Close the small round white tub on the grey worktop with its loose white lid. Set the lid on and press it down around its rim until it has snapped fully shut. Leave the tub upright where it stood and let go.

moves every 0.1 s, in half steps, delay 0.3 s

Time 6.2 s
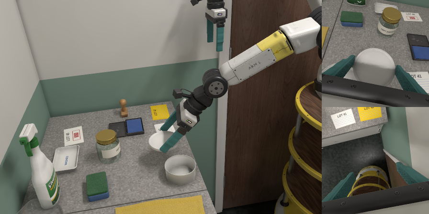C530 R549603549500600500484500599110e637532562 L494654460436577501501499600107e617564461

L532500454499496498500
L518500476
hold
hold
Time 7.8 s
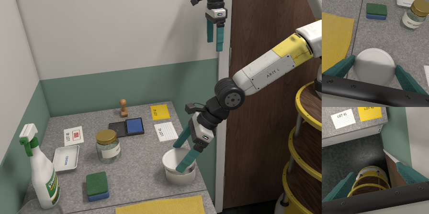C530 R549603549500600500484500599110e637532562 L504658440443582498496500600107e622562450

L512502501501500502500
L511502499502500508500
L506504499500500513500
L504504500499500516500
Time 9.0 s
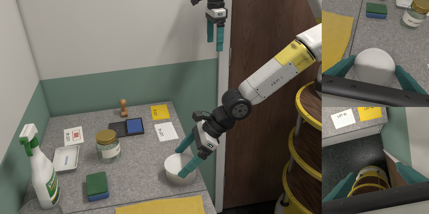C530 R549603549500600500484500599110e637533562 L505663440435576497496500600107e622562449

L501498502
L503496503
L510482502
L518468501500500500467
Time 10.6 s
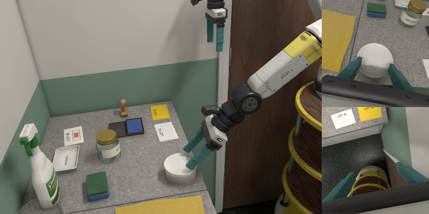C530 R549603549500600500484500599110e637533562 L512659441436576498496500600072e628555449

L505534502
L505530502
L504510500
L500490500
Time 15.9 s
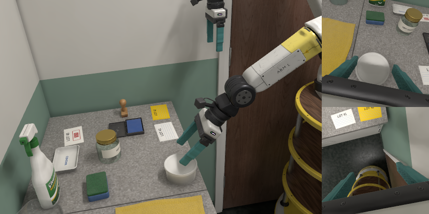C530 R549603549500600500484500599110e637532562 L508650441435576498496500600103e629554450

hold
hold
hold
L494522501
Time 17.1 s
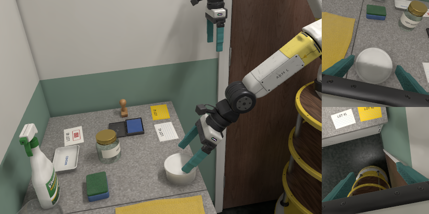C530 R549603549500600500484500599110e637532562 L507659441436577498496500600110e626557449

L500502500
hold
L503496501499500503497
hold
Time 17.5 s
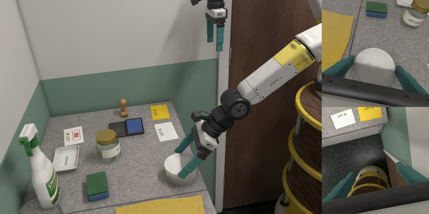C530 R549603549500600500484500599110e637532562 L505663440436577498496500600110e622562449

L503498501500500500500
L503498501500500500496
hold
hold
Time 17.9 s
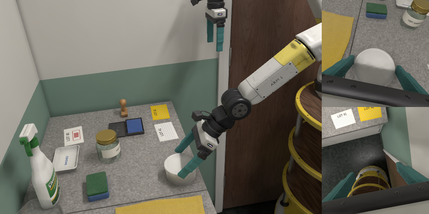C530 R549603549500600500484500599110e637532562 L505663440436577497496500600110e622562449

hold
hold
L500494500500500500490
L500488500
L503490501
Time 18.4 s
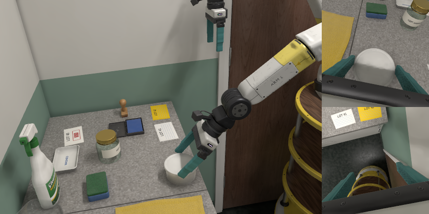C530 R549603549500600500484500599110e637532562 L505663440436577497496500600108e622562449

hold
hold
hold
L503504501
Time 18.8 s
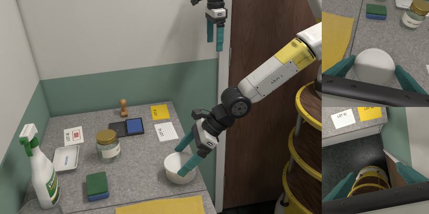C530 R549603549500600500484500599110e637532562 L505661440436577497496500600107e623561450

L503508501500500500510
L502506499
L502498499
L512482501
L523470503500500500490
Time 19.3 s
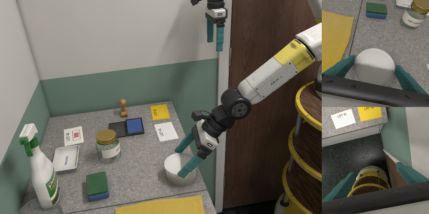C530 R549603549500600500484500599110e637532562 L505663441436577497496500600107e622562449

L541476503500500500460
L549490502500500500460
L534498502500500500460
L513500500500500500462
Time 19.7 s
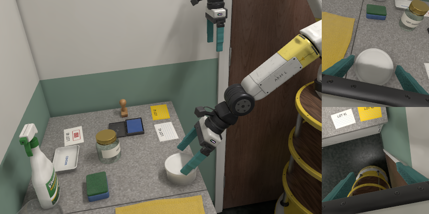C530 R549603549500600500484500599110e637532562 L508659441436577497496500600110e625559450

hold
L501498502500500500484
L501498502
hold
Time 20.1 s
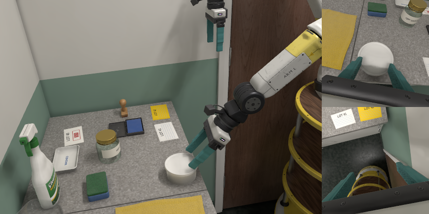C530 R549603549500600500484500599110e637533562 L514659441436576497496500600070e629554450

hold
L503500501
L503508501
L503516501
L503522501
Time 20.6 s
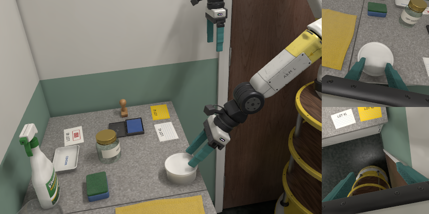C530 R549603549500600500484500599110e637533562 L514659441436577497496500600054e629554450

L504526500
L504534500
L504542500500500496500
L506544499
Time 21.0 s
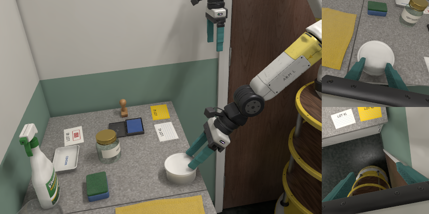C530 R550603549500600500484500599110e637533562 L514661441435576497496500600054e628555449

hold
hold
hold
L504528500
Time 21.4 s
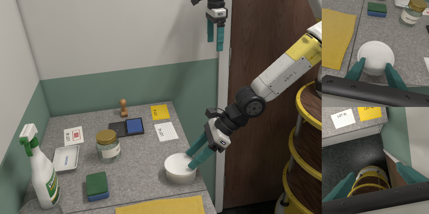C530 R550603549500600500484500599110e636533562 L514661441434575497496500600054e628556449

L504514500
L504500500
L498486501498500496488
L466480498
L431480499
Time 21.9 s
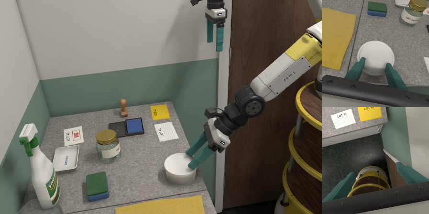C530 R549603549500600500484500599110e636533562 L513661441435576498496500600054e628556448

L418494498e449564495
L421504497e449570495
L454512495e465550501
L487518501
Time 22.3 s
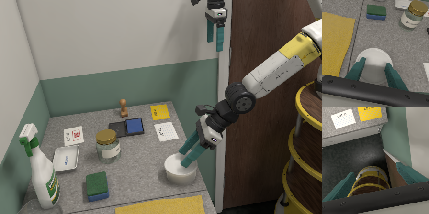C530 R549603549500600500484500599110e637533562 L505658441436577497496500600044e624559450

L503520501
L507524501
L507534501
L507540501
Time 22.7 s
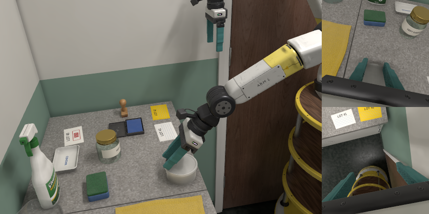C530 R549603549500600500484500599110e637532562 L494661440436577497496500600042e617569449

L509542500
hold
hold
L510526502
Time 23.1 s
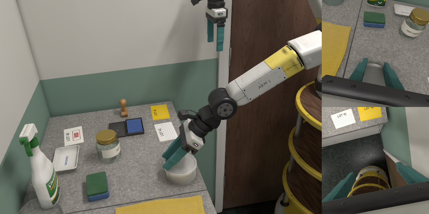C530 R550603549500600500484500599110e637533562 L494661440434575497496500600042e617570449

L510512502
L505500502
L505488502501500497540
L507472501499500498540
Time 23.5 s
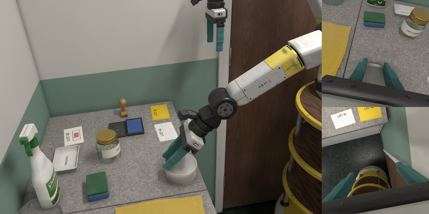C530 R549603549500600500484500599110e636533562 L494661440434575497496500600042e617569449

L515456500500500500540
L539450504500500500540
L563448504500500500540
L574448503500500500540
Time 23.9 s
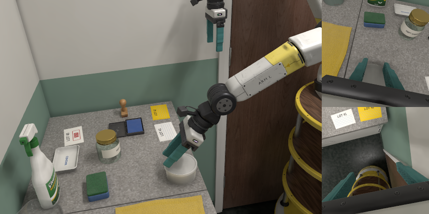C530 R549603549500600500484500599110e637533562 L495657440436577497496500600042e618568450

L574454503500500500528
L559464504
L538476502
L519488502
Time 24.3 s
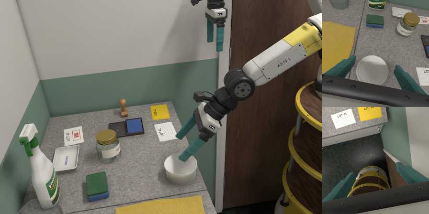C530 R549603549500600500484500599110e637532562 L508646441435576497496500600110e629554450

hold
hold
hold
R501512482497498508500
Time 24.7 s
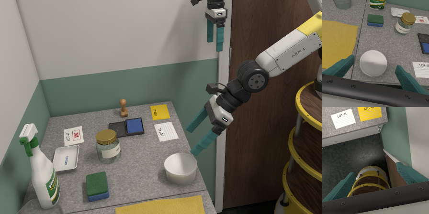C530 R549603549500600500484500599110e637533562 L515641441436576497496500600110e637547450

R498528461494494516500
R495542443491492524500
R491552429487492530500
R491554423486490533500
R491554423487490535500
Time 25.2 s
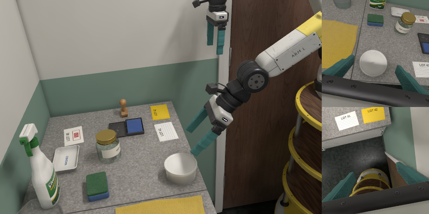C530 R549606545495600498482501598110e640531562 L515642441436577497496500600110e637547450

R493554422487490535500
R493554422486490533500
R491554423486490533500
R492554425487490535500
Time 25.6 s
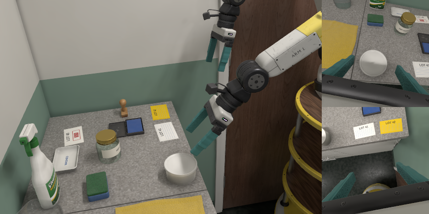C530 R546618528472595488474504597110e646528562 L515642441436577497496500600110e637547450

R493552424487490535500
R493552422486490533500
R494552419486490533500
R494552421486490533500
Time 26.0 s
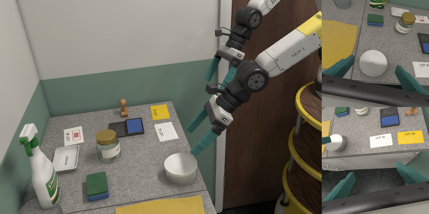C530 R544631511451584477466506594110e646528558 L515642441436577497496500600110e636547450

R493550424487490535500
R490548425487490535500 L503498501
R486546427487490535500
R481546430489492534500
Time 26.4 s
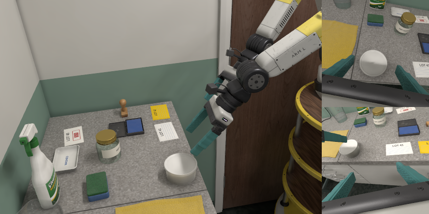C530 R542643493435567465457506590110e641532541 L515642441436577497496500600110e637547450

R474542428489492529500
R469538428488492526500
R463536434488494521500
R457536436491496518500
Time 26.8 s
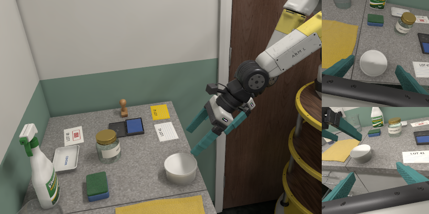C530 R538654476423545455450501587110e631545520 L515642441436577497496500600110e637547450

R451532437490496516500
R447528443489496514500
R455522455492498512500
R470514468495498509500
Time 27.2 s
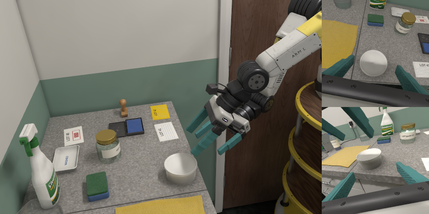C530 R529662461419529448446500584110e621563507 L515642441436576497496500600110e637547450

R486504484
R497500499498500501500
R501498502
hold
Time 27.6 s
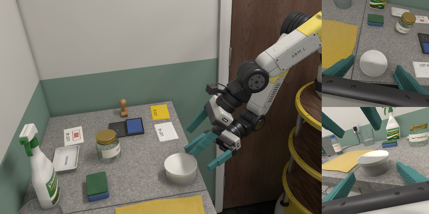C530 R519668450419518445444500583110e615577501 L515642441436577497496500600110e637547450

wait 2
R502496504
hold
R502496504
hold
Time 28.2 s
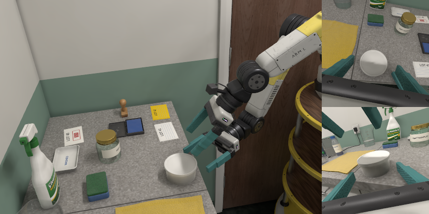C530 R519668449418518445444500583110e614578501 L515642441436577497496500600110e637547450

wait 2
R485502491
R468506479
R461510472
R458512471e486544489
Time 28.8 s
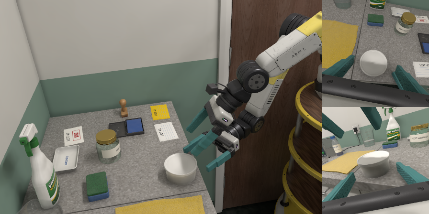C530 R519668449418518445444500583110e614578501 L515642441436577497496500600110e637547450

R464508475
R470506479
R477504484
R483502488
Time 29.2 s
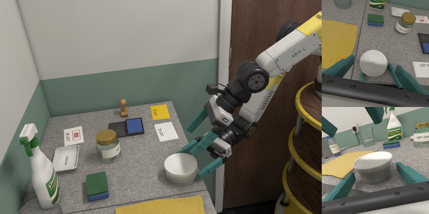C530 R510670443418517445444500583110e612585500 L515642441436577497496500600110e637547450

R491500495
hold
hold
R502496504500500500496
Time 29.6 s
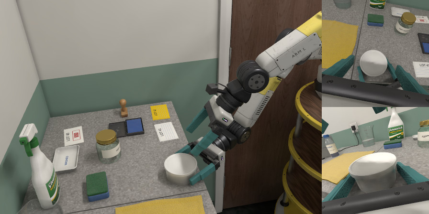C530 R504672439418518445444500583110e610590499 L515642441436577497496500600110e637547450

hold
R501498502
hold
R503498501498500501496
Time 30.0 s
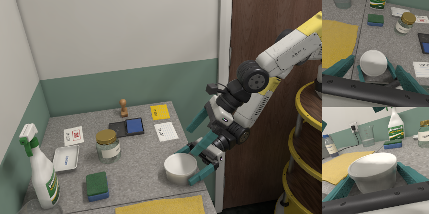C530 R504671439419518445444500583110e610590499 L515642441436577497496500600110e637547450

hold
R502498504500500500496
hold
R502498504500500500496
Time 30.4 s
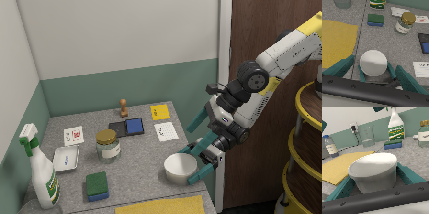C530 R504671439418517445444500583102e610590499 L515642441436577497496500600110e637547450

hold
R503498501500500500496
hold
hold
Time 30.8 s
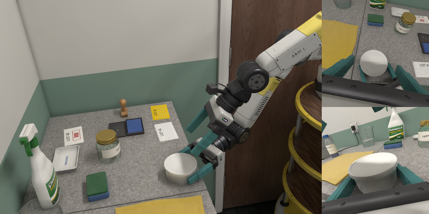C530 R504671439418517445444500583098e610590499 L515642441436577497496500600110e637547450

hold
L492520502
L481546502
L475562503
L473564504500502500500
L477556502
L480542500
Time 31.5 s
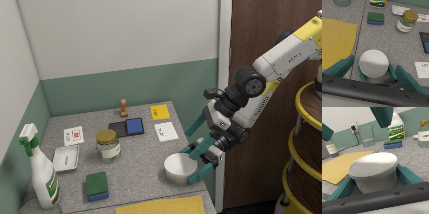C530 R504671439419517445444500583098e610590499 L513647441436577497496500600110e633550449

L483528501
L486520502
L493510503
hold
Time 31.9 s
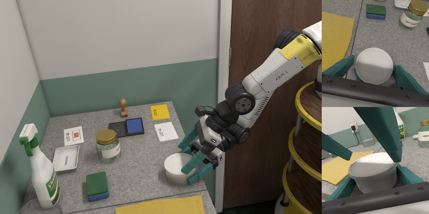C530 R504671439419517445444500583098e610590499 L508659441436577498497500600110e625559448

hold
L503496501
L503496501500500500497
hold
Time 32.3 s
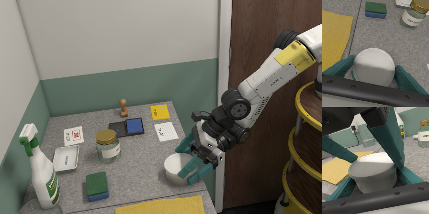C530 R504671439419517445444500583098e610590499 L505663441436577498497500600110e623562449

hold
L501498502500500500496
hold
hold
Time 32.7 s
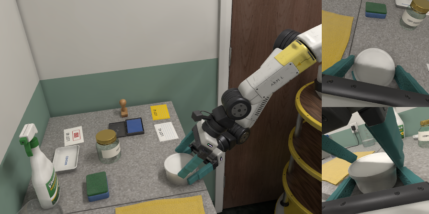C530 R504671439419517445444500583098e610590499 L505663441436577498497500600108e623562448

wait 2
L502498504500500500490
L502498504500500500490
L502498504500500500490
hold
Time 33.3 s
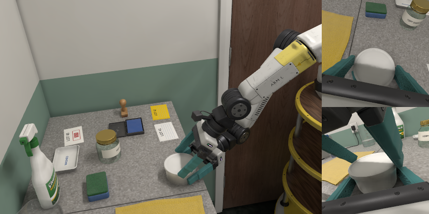C530 R504671439419517445444500583098e610590499 L505663441436577498497500600108e623562448

L501496502
L501494502
L501492502
L502488504
L502488504
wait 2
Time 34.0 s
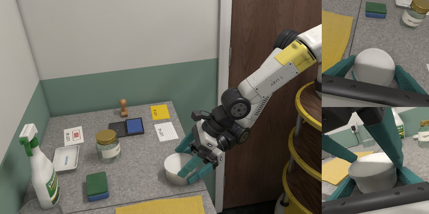C530 R504671439418517445444500583098e610590499 L505662441436577498497500600107e623562448

L501498502
L503502501
L503502501
R502500504500500500513 L503500501498500501510
hold
